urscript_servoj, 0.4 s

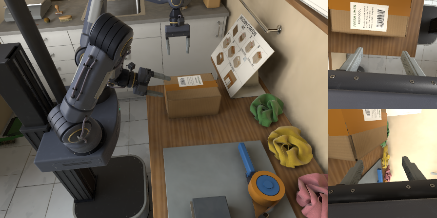R joints -32 43 29 136 65 -85 -125, 396 5 1059, 93 -2 -37, 37 0 93, 80. L joints 15 24 20 86 -12 72 -84, 487 215 1096, 0 -29 -96, -100 2 0, 80. Torso joints 563. Base. Camera 351 -725 1657, 4 71 -71, 99 -10 -5
servoj([-0.5594, 0.7454, 0.5135, 2.3678, 1.1393, -1.4848, -2.1896]) # right
rq_move(69) # right
servoj([0.2638, 0.4136, 0.3504, 1.5021, -0.2047, 1.2595, -1.4648]) # left
rq_move(70) # left
set_torso([0.563])
set_base([0.000, 0.000, 0.0000])

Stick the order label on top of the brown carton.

servoj([-0.5596, 0.7467, 0.5131, 2.3670, 1.1394, -1.4852, -2.1894]) # right
servoj([0.3255, 0.3938, 0.3573, 1.4727, -0.1417, 1.3080, -1.5424]) # left
set_base([0.000, 0.000, -0.0002])
